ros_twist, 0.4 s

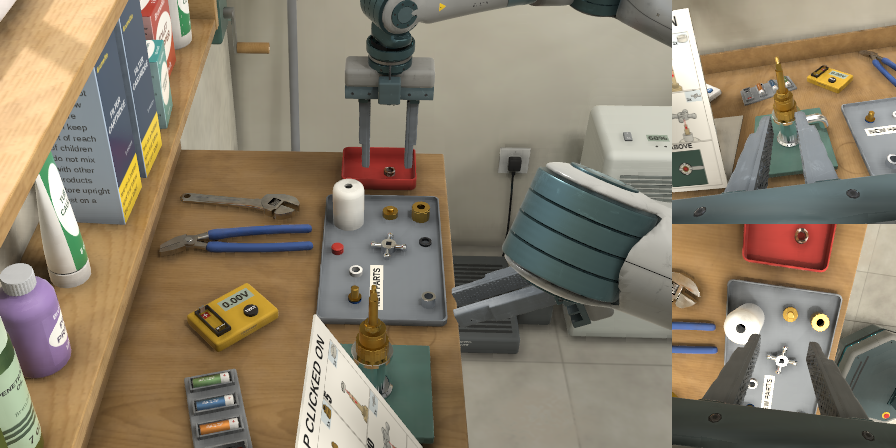R 715 -305 973, 0 0 -100, -99 -15 0, 54. L 566 43 1010, 90 14 -42, 16 -99 0, 26. Base. Camera 554 853 1775, 16 -76 -62, -98 -20 -1

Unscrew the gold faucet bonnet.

right_twist: {linear: {x: -0.019, y: 0.170, z: 0.064}, angular: {x: -0.01, y: 0.01, z: -1.82}}
right_gripper: {position: 0.054}
left_twist: {linear: {x: 0.000, y: 0.000, z: 0.000}, angular: {x: 0.00, y: 0.00, z: 0.00}}
left_gripper: {position: 0.026}
cmd_vel: {linear: {x: 0.000, y: 0.000}, angular: {z: 0.000}}
